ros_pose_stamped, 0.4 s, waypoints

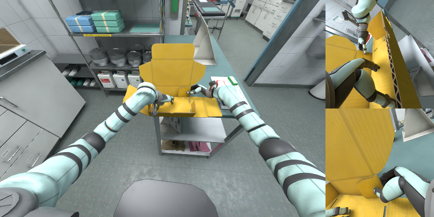R 639 -78 898, -13 91 -39, 98 4 -22, 0, tips 14 34 100, 18 46 103, 4 47 103. L 543 48 872, 24 12 -96, -56 83 -4, 81, tips 12 10 102, 18 -87 105, 4 -89 106. Base. Camera 148 8 1344, 62 8 -78, 11 -99 -2
right_pose: {position: {x: 0.6393, y: -0.0777, z: 0.8979}, orientation: {x: -0.618, y: -0.558, z: -0.312, w: 0.457}}
right_gripper: {position: 0.0000}
right_thumb: {thumb_x: 0.0140, thumb_y: 0.0344, thumb_z: 0.1004}
right_index: {index_x: 0.0179, index_y: 0.0461, index_z: 0.1029}
right_middle: {middle_x: 0.0039, middle_y: 0.0473, middle_z: 0.1025}
left_pose: {position: {x: 0.5433, y: 0.0482, z: 0.8716}, orientation: {x: -0.294, y: 0.946, z: 0.021, w: 0.133}}
left_gripper: {position: 0.0806}
left_thumb: {thumb_x: 0.0122, thumb_y: 0.0101, thumb_z: 0.1016}
left_index: {index_x: 0.0175, index_y: -0.0870, index_z: 0.1047}
left_middle: {middle_x: 0.0036, middle_y: -0.0895, middle_z: 0.1057}
base: {forward: 0.0000, left: 0.0000, turn_left: 0.000}

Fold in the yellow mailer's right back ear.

right_pose: {position: {x: 0.6427, y: -0.0775, z: 0.8959}, orientation: {x: -0.618, y: -0.558, z: -0.312, w: 0.458}}
right_gripper: {position: 0.0040}
right_thumb: {thumb_x: 0.0111, thumb_y: 0.0274, thumb_z: 0.1033}
right_index: {index_x: 0.0176, index_y: 0.0454, index_z: 0.1039}
right_middle: {middle_x: 0.0039, middle_y: 0.0469, middle_z: 0.1025}
left_pose: {position: {x: 0.5432, y: 0.0497, z: 0.8617}, orientation: {x: -0.293, y: 0.947, z: 0.030, w: 0.127}}
left_gripper: {position: 0.0707}
left_thumb: {thumb_x: 0.0172, thumb_y: 0.0062, thumb_z: 0.1025}
left_index: {index_x: 0.0184, index_y: -0.0735, index_z: 0.1074}
left_middle: {middle_x: 0.0036, middle_y: -0.0892, middle_z: 0.1056}
base: {forward: 0.0001, left: 0.0001, turn_left: 0.000}
